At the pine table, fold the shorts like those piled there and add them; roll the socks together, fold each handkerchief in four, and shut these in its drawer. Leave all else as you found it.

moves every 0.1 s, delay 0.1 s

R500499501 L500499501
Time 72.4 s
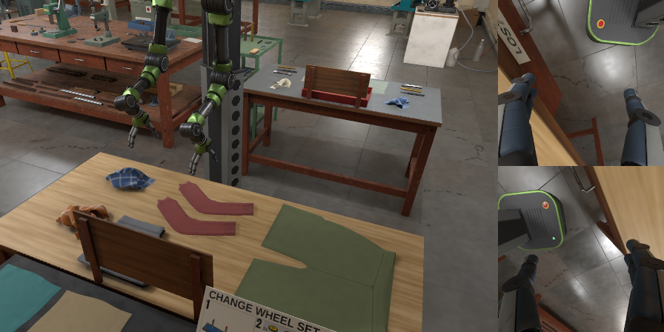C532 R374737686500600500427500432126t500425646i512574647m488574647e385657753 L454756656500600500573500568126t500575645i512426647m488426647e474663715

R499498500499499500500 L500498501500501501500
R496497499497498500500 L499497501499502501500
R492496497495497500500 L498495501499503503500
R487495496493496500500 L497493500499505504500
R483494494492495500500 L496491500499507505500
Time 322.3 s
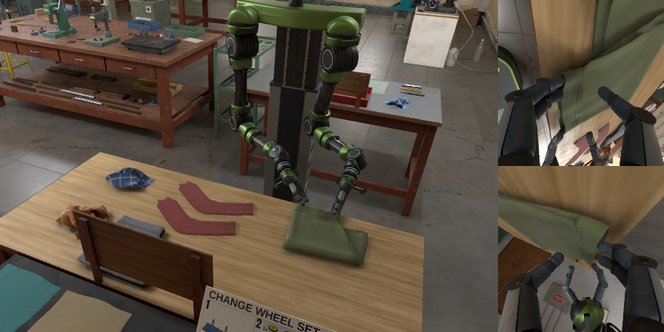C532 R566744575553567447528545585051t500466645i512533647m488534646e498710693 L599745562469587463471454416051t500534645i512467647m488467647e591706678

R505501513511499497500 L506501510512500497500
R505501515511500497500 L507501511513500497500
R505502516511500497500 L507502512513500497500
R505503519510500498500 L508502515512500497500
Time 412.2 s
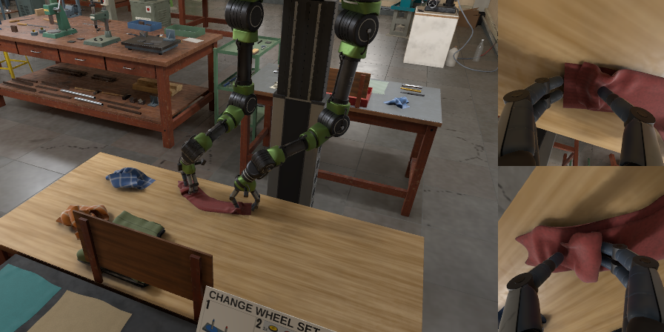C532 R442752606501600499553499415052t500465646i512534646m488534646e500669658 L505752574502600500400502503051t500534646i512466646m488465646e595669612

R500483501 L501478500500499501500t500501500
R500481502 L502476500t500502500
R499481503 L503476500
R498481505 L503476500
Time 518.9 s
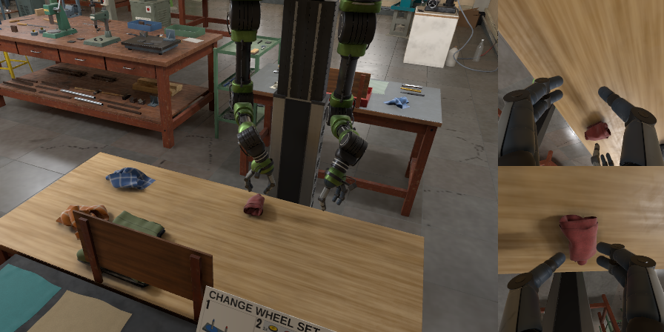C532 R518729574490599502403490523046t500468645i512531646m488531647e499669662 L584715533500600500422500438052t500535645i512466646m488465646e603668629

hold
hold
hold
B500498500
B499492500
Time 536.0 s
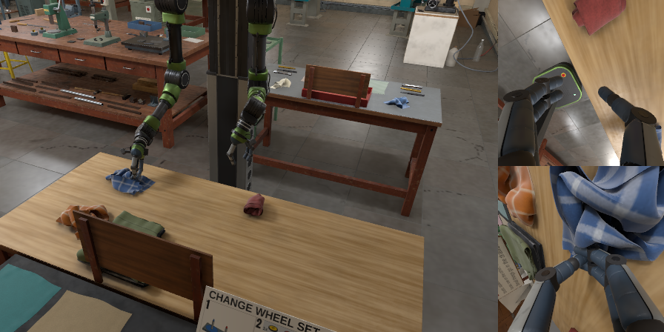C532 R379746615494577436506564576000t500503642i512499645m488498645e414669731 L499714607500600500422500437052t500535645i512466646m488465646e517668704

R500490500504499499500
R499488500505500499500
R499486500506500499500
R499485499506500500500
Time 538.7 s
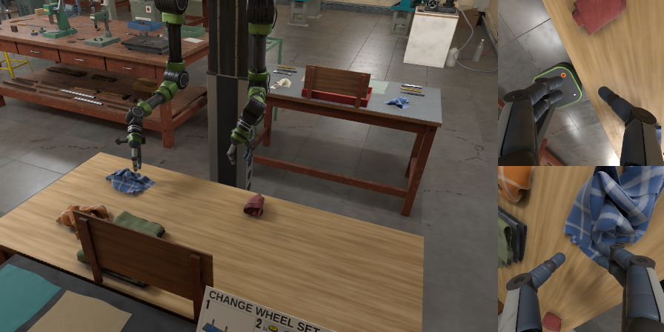C532 R383733615505593464477536591046t500468645i512531647m488530647e412669727 L499714607500600500422500437052t500535645i512466646m488465646e517668704

R507495502510484503500t500501501
R507495501510484503500t500502500i500499500m500499499
R507496500510484502500
R507497500509484502500t500501500i500499500
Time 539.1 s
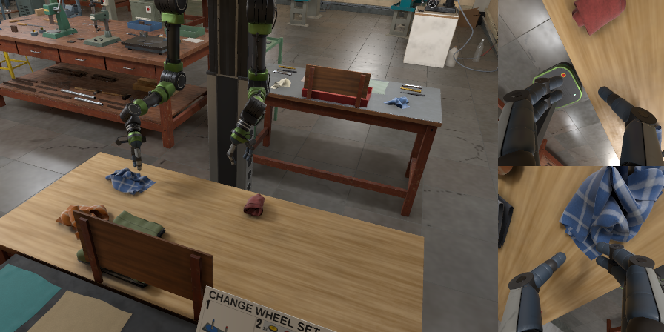C532 R386731616507597477459524588043t500469646i512530647m488529647e410669721 L499714607500600500422500437052t500535645i512466646m488465646e517668704

R507498500508484502500
R507499500506483503500
R507499500504482503500
R507499500503482503500
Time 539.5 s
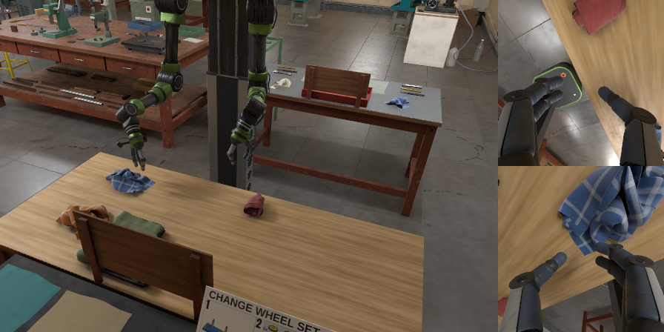C532 R388731616508599487441515580042t500470646i512529647m488529646e407668715 L499714607500600500422500437052t500535645i512466646m488465646e517668704

R507499500503482503500
R507500500502482503500
R507501500502481503500
R507501500502481503500
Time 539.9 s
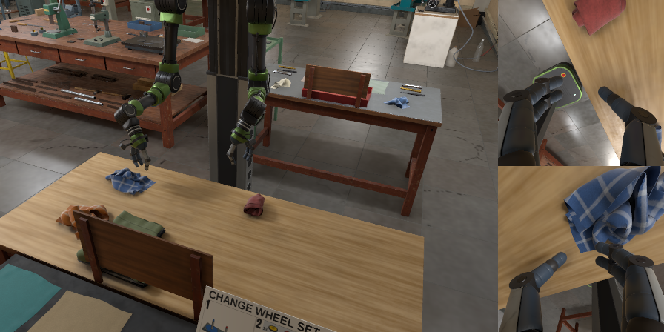C532 R390731615506599492425510565042t500470646i512529647m488529646e406667710 L499714607500600500422500437052t500535645i512466646m488465646e517668704

R507500499502481503500
R506501499502482503500
R506501499502482502500
R506502500502483502500
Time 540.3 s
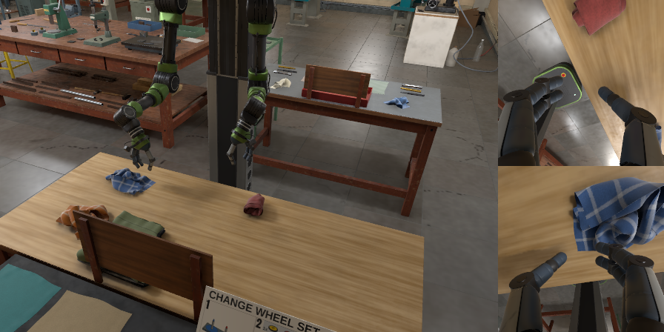C532 R393732615504600496412505547042t500470646i512529647m488529646e405666706 L499714607500600500422500437052t500535645i512466646m488465646e517668704

R506502499502484502500
R505502500502486502500
R504502499502488502500
R503501499501490502500
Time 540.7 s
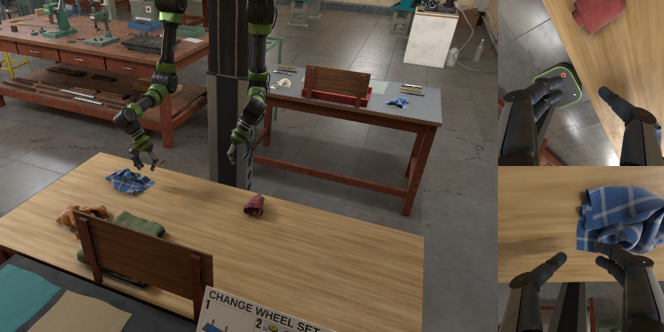C532 R394733614502600498404502530042t500470646i512529647m488529646e404664701 L499714607500600500422500437052t500535645i512466646m488465646e517668704

R503501500501492501500
R502500500500494501500
hold
hold
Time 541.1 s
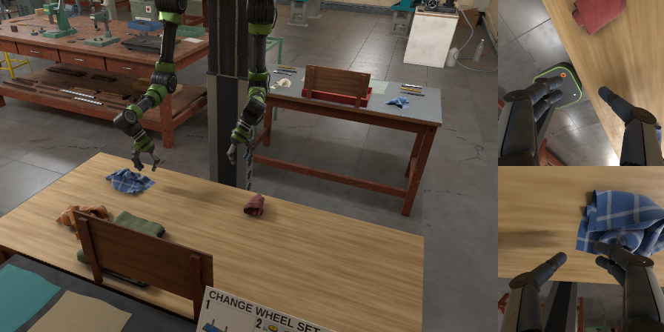C532 R395733614500600499402501520042t500470646i512529647m488529646e404664699 L499714607500600500422500437052t500535645i512466646m488465646e517668704

R500500501
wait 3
R499502503t500503500i500498500m500499500
R498504504500499500500t500506499i500495499m500496500
R495509507500498501500t500501500i500499500m500499500
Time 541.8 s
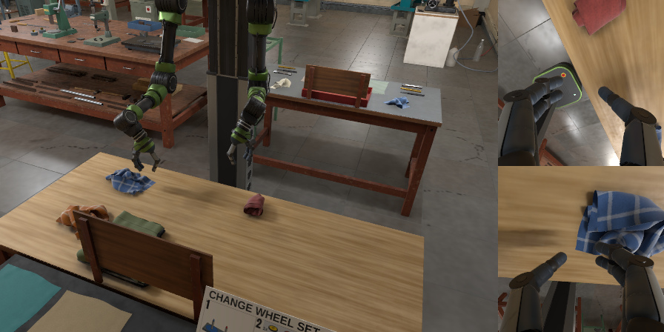C532 R395734614500600499402500520040t500471646i512529647m488529646e404664699 L499714607500600500422500437052t500535645i512466646m488465646e517668704

R493512509500497501500
R493516510500496501500
R493517510500496501500t500498500
R493519509500496501500t500499500
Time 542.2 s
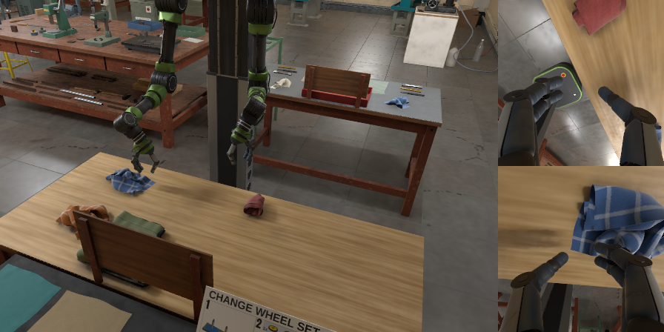C532 R393738617499600500401499516039t500472645i512528647m488528646e403664700 L499714607500600500422500437052t500535645i512466646m488465646e517668704

R494520508500496501500
R496520505500496501500
R498521504500496501500
R500520502
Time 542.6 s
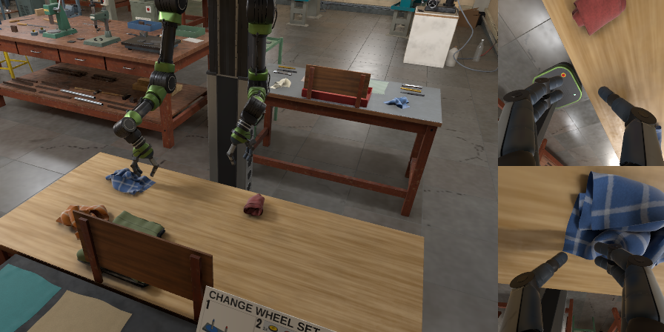C532 R391746619498600500401498511040t500471645i512528647m488528646e402663699 L499714607500600500422500437052t500535645i512466646m488465646e517668704

R500519501
R500516500
R500512501
hold
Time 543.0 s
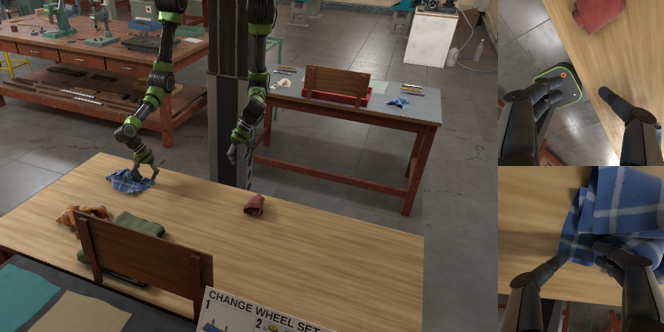C532 R391752619498600500400498510040t500471645i512528647m488528646e401662696 L499714607500600500422500437052t500535645i512466646m488465646e517668704

hold
R500500501
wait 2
Rt500505500i500495500m500496500
hold
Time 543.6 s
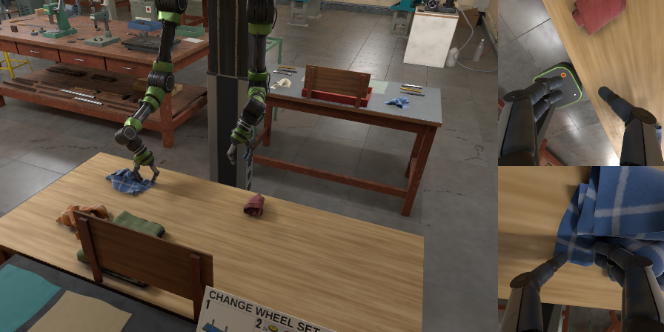C532 R391753619498600500400498510038t500472645i512527647m488527646e401662696 L499714607500600500422500437052t500535645i512466646m488465646e517668704

Rt500505500i500495500m500496500
Rt500505500i500495500m500496500
Rt500505500i500495500m500496500
Rt500505500i500495500m500496500
